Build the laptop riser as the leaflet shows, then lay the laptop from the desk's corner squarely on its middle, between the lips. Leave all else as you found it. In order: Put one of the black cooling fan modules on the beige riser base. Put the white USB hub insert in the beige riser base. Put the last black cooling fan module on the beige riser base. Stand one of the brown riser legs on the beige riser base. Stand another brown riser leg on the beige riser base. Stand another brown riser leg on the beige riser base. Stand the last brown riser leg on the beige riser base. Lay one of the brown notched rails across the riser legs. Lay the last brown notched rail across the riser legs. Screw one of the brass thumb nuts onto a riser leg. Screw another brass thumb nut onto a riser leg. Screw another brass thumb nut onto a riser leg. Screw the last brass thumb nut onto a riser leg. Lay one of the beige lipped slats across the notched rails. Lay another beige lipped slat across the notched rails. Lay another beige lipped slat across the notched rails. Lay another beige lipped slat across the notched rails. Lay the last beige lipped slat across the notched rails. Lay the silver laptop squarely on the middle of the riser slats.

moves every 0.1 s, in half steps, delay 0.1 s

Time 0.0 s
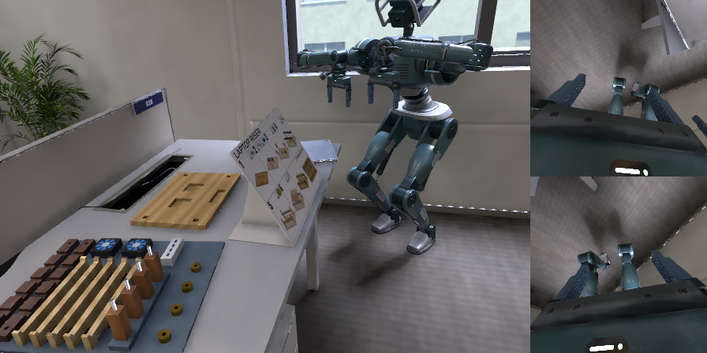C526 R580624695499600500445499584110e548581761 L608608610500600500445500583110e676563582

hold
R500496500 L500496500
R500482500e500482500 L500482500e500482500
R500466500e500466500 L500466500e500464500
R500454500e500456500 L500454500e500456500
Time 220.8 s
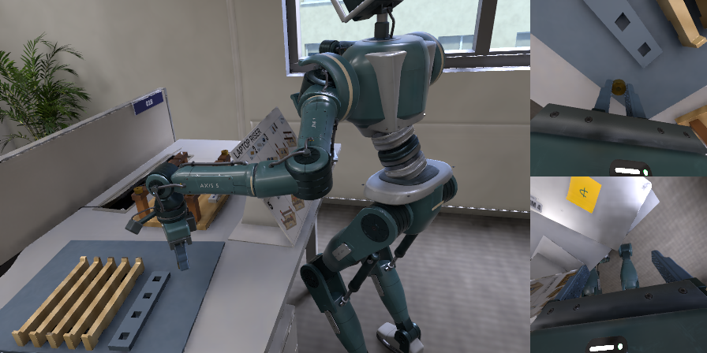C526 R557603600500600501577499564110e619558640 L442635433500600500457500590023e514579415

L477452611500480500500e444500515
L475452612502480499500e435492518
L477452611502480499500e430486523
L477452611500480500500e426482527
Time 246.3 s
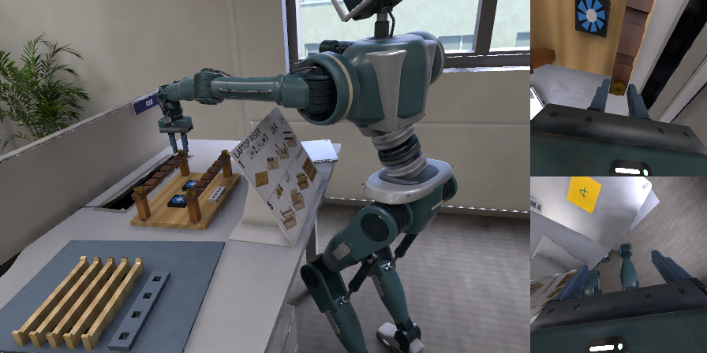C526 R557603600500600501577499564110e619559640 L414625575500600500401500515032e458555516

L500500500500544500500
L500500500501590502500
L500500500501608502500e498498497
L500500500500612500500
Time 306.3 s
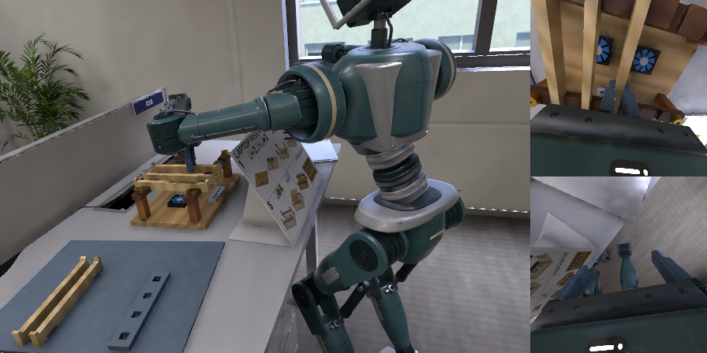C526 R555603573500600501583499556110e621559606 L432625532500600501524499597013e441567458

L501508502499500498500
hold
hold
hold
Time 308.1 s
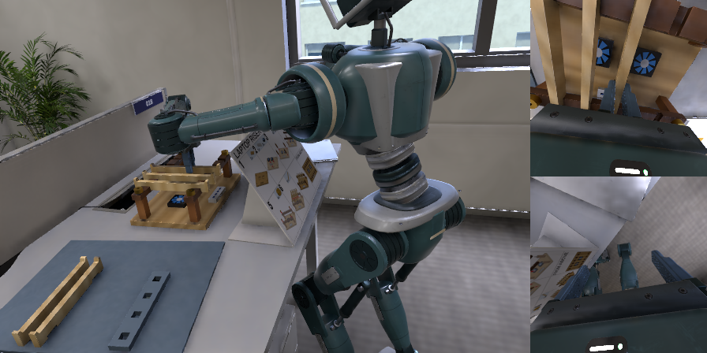C526 R555603573500600501583499556110e621559606 L431626532501600500524500597013e441568458

L500506500
L500504500
hold
hold
L500504500500500500512
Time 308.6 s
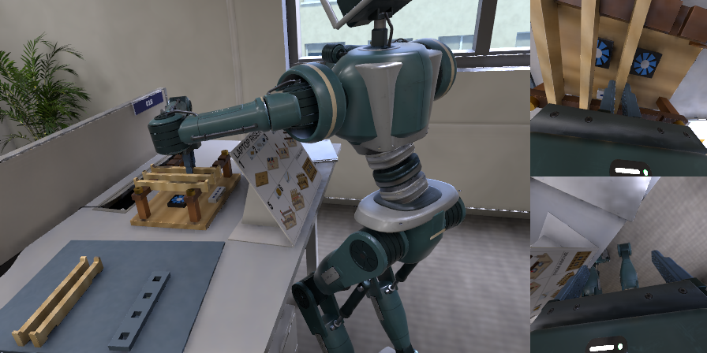C526 R555603573500600501583499556110e621559606 L431627532499600500525500597013e441568458

hold
hold
hold
L500486500
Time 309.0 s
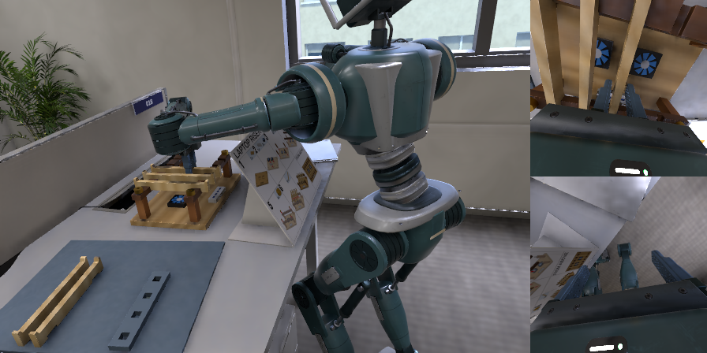C526 R555603573500600501583499556110e621559606 L431627532499600500525500597025e441568458

L500466500e498484501
L490450483500492500503e499478487
L478446453500480500500e504478454
L466460423500468500500
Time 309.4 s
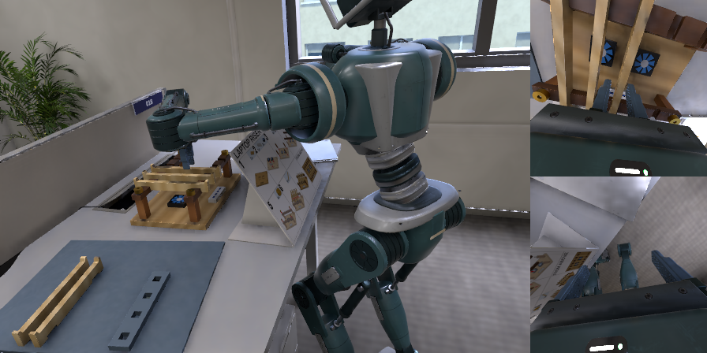C526 R555603573500600501583499556110e621559606 L429618528499600500518500598028e442564454

L454484397499456498500
L446502386500450500500
L446508382500450500500
L448512382500450500500
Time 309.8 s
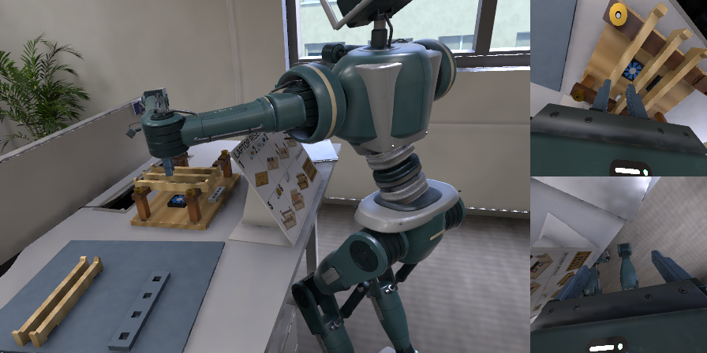C526 R555603573500600501583499556110e621560606 L418617504499600500482500598028e447562435

L447518383500450500500
L447522383499450498500
L447524385499450498500
L447526385500450500500
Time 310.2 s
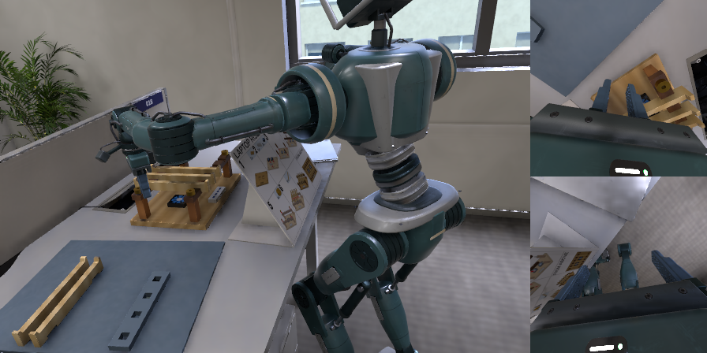C526 R555603573500600501583499556110e621560606 L406621478500600500446500584028e454559421

L447528385500452500500
L447530385500452500500
L447530385498450501500
L448528387498450501500
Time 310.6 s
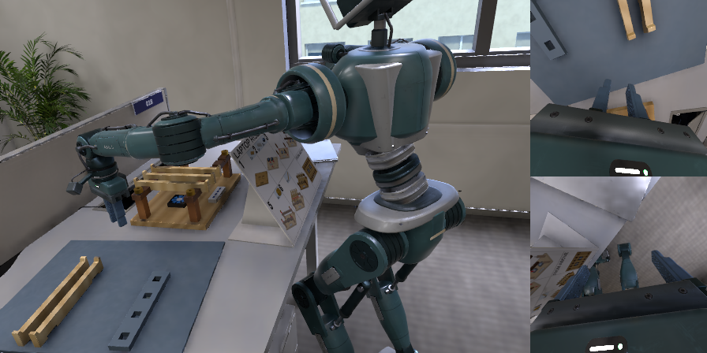C526 R555603573500600501583499556110e621560606 L394627452500600500419500558028e457558416

L448528387500452500500
L451528392500454500500
L455526403500458500500
L464520424498466501500
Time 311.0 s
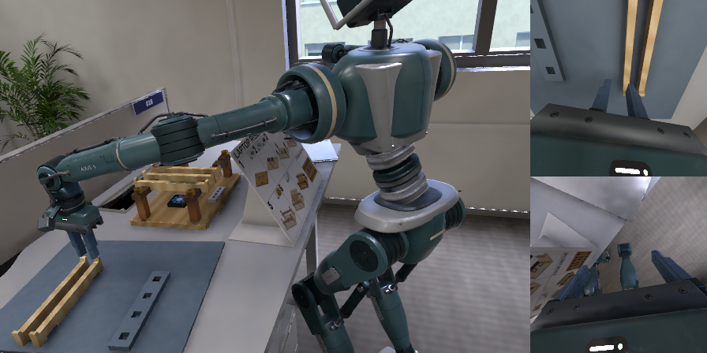C526 R555603573500600501583499556110e621560606 L384633431501600500405501530028e456559418

L475514447499478503500
L485508469501488502500
L493504488500494500500
hold
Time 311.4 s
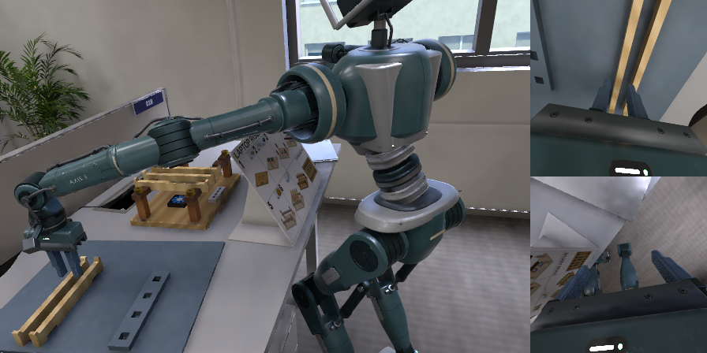C526 R555603573500600501583499556110e621560606 L379635421500600501401500514028e452562424

hold
hold
hold
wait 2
L498516501
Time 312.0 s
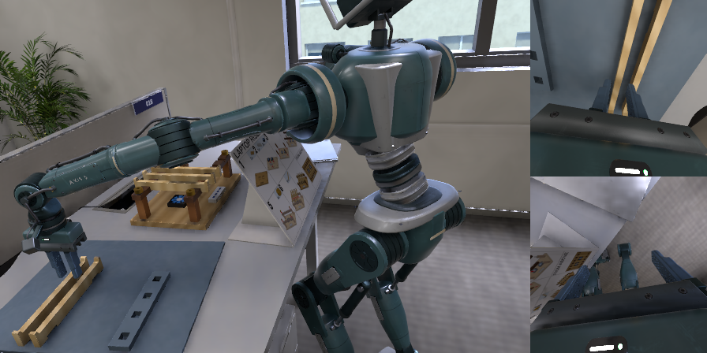C526 R555603573500600501583499556110e621560606 L379635421500600500401500514028e452562424

L498534501
L498546501
L498548501
L498542501
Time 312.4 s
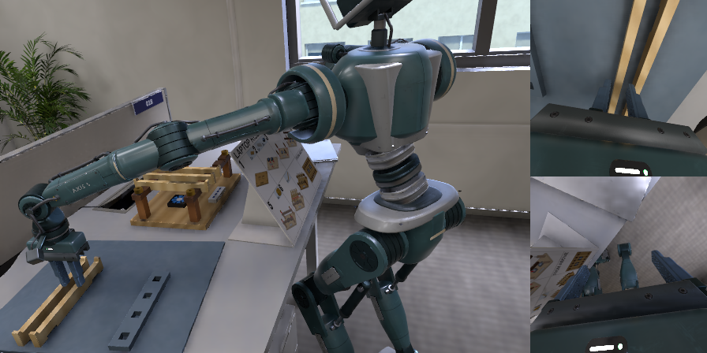C526 R555603573500600501583499556110e621560606 L379644421500600500401500514028e450566429

L500534500500500500479
L500518500
hold
hold
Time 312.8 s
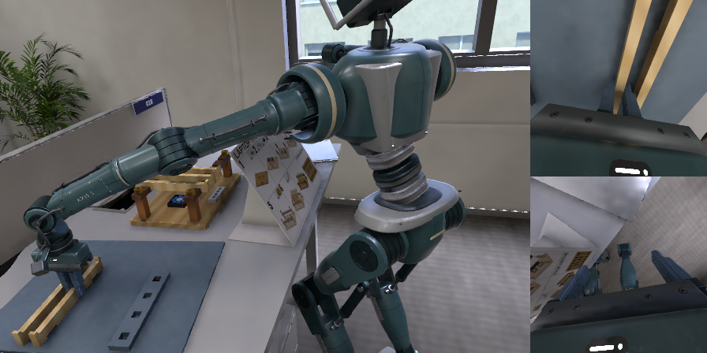C526 R555603573500600501583499556110e621560606 L379649421500600500401500514014e449569431

L500496500
L500478500
L501456502
L509434516500506500500
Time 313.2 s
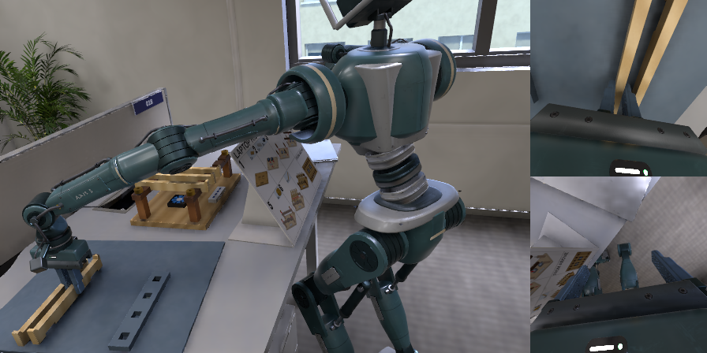C526 R555603573500600501583499556110e621560606 L379646421500600500401500514013e449568430

L516424537501516502500
L530434566502526503500
L542452591502536503500
L546462607503542505500
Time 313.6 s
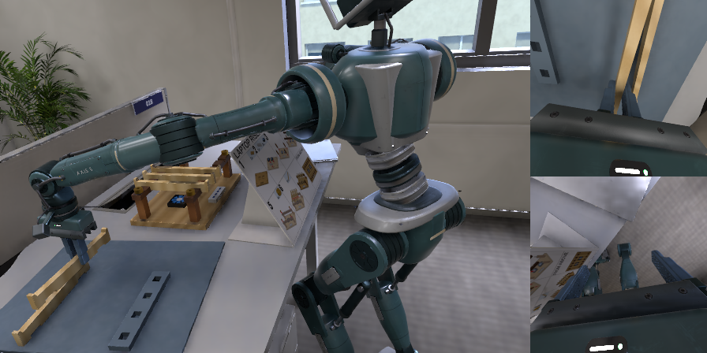C526 R555603573500600501583499556110e621560606 L385630435498600501406497533013e457558417

L548464611505544504500
L549464612504544503500
L549464612504544503500
L550464614505544504500
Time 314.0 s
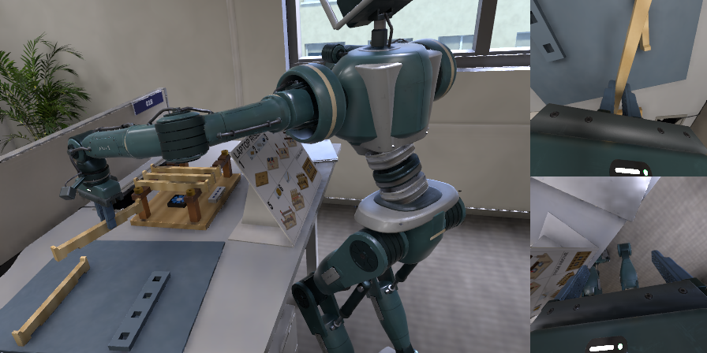C526 R555603573500600501583499556110e621560606 L396622459495600505422493562013e459556414

L549464612505544504500
L549466612505544504500
L550468614505542504500
L552474613504544503500
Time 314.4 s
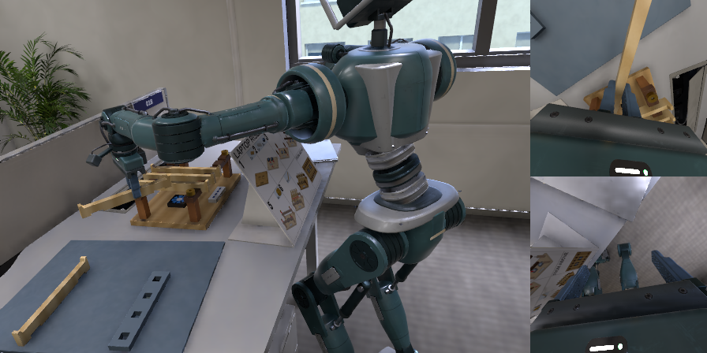C526 R555603573500600501583499556110e621560606 L405615481494599509443489582013e457557417

L552480613505544502500
L551486616507544501500
L552492618505546502500
L553494617505546502500e465516572
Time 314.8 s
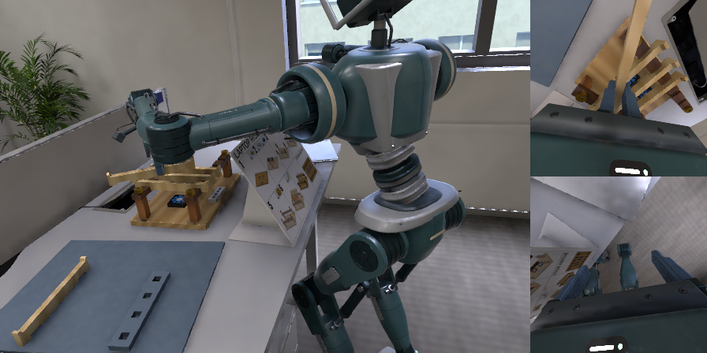C526 R555603573500600501583499556110e621560606 L419611510497599515479484596013e448563432

L553496617507544501500e469508577
L553496617507544501500e473510584
L553500612506544499500e478516592
L543520593506536499500
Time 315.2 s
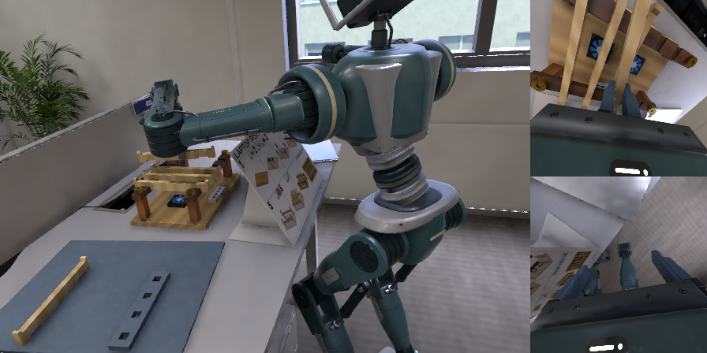C526 R555603573500600501583499556110e621560606 L431611535503598520512480597013e442565451

L531542568504526500500
L517550534503514501500
L504542511
L500524500
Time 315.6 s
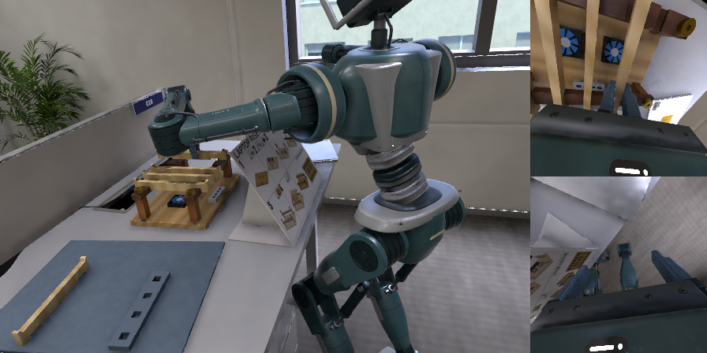C526 R555603573500600501583499556110e621560606 L435619544506598521524478594013e441569459

L499508498500500500500
hold
L500500500
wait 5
L499498498
hold
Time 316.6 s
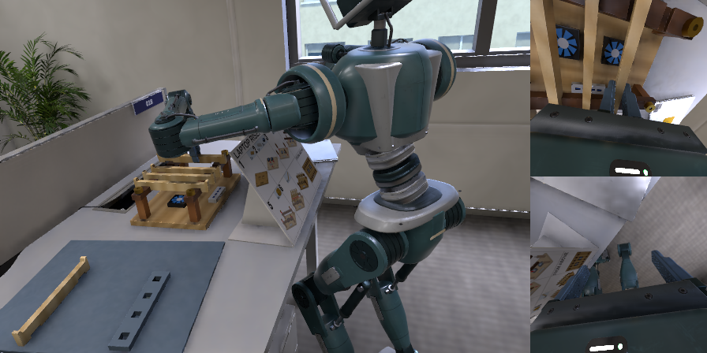C526 R555603573500600501583499556110e621559606 L435621544506598521524478594013e442570459

L500498500
hold
hold
L499510503
L499518503
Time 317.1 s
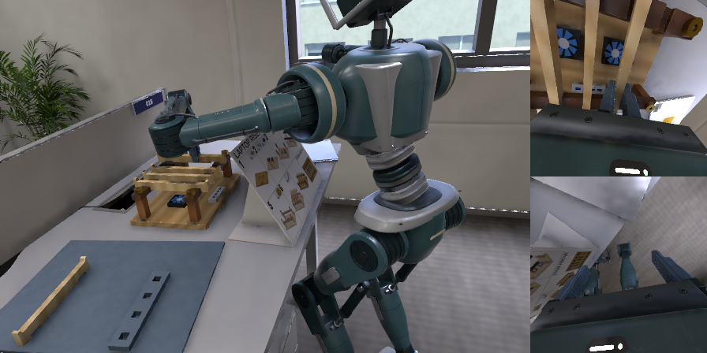C526 R555603573500600501583499556110e621559606 L435621544506598521524478594013e442570459

L501516502
L500510500
L499506498
L500502496497500499500
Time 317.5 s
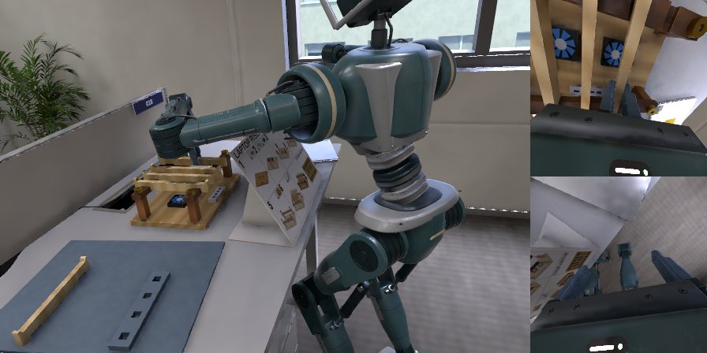C526 R555603573500600501583499556110e621559606 L435624545506598521524478594013e442571459

L500502496489500501500
L500502500480500504500
L499504503474500507500
L500504504476500506500
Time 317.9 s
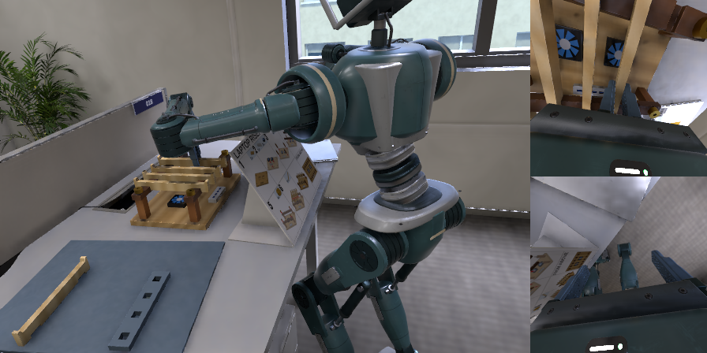C526 R555603573500600501583499556110e621559606 L435625544505599513525486596013e442571463

L502504503484500504500
L501504502492500502500
L501506502
L501506502
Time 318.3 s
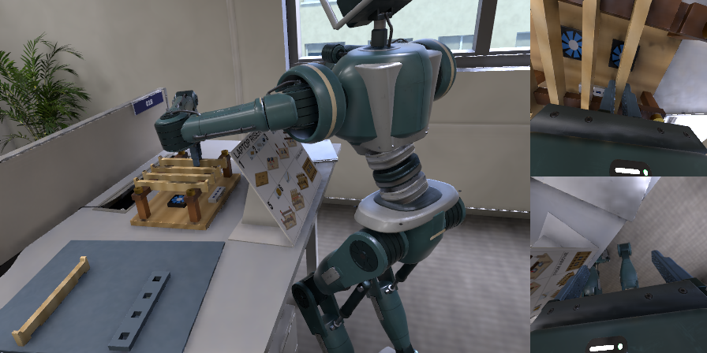C526 R555603573500600501583499556110e621559606 L435626545501600500525500597013e442571470

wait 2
L501500502
L501498502
L497498502
L495498503
L495498503
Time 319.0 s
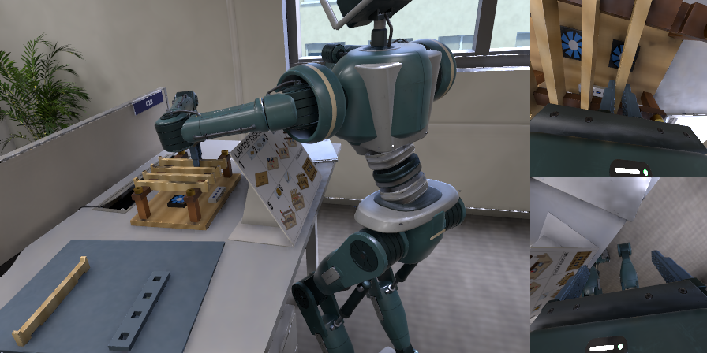C526 R555603573500600501583499556110e621560606 L434626545501600500525500597013e442571471

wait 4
L501500502
hold
L501504502
L501506502
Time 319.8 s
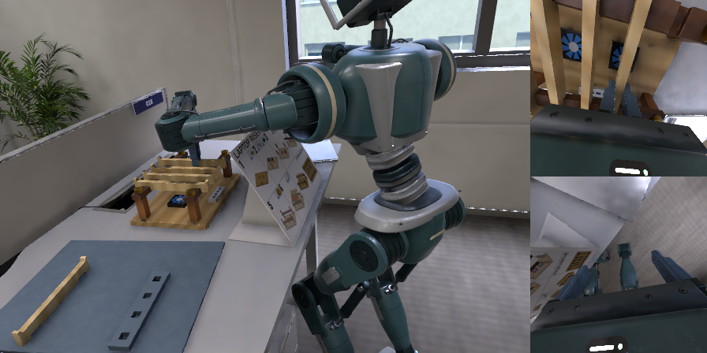C526 R555603573500600501583499556110e621559606 L434626545501600500525500597013e442571471

L503508501
L501510502
L501512502
hold
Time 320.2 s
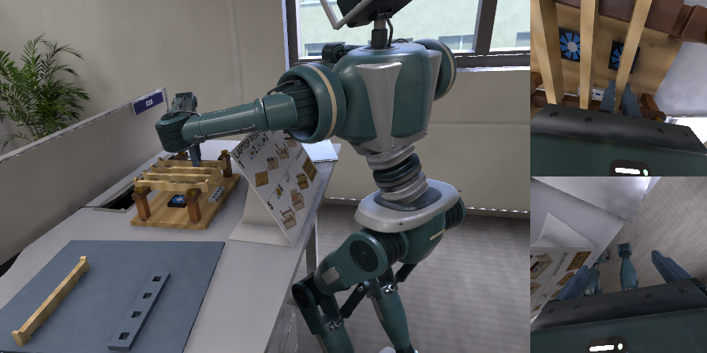C526 R555603573500600501583499556110e621560606 L434628545501600500525500597013e442571471

hold
hold
L501504502500500500512
hold
hold
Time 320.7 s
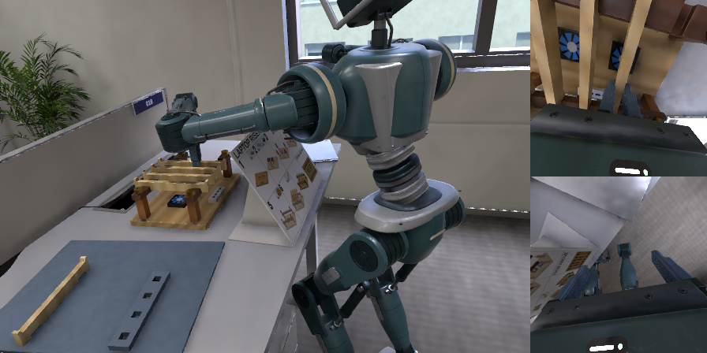C526 R555603573500600501583499556110e621560606 L434628545501600500525500597023e442572471

hold
L499488498
L499466498
L491448484502494499506
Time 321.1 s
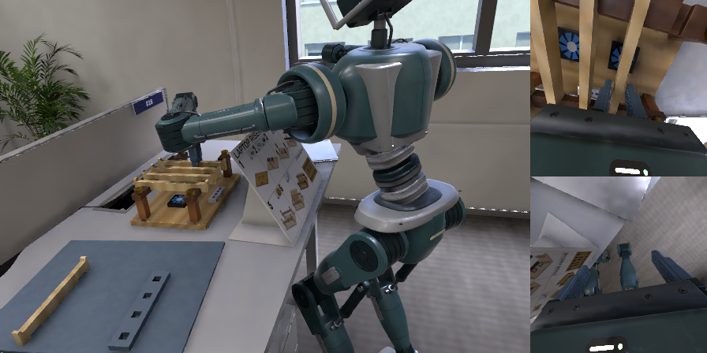C526 R555603573500600501583499556110e621560606 L434625545501600500525500597025e442571471

L478442457504484500500
L463456425504472500500e498474426
L450482402506462499500e505478399
L443500390509456500500
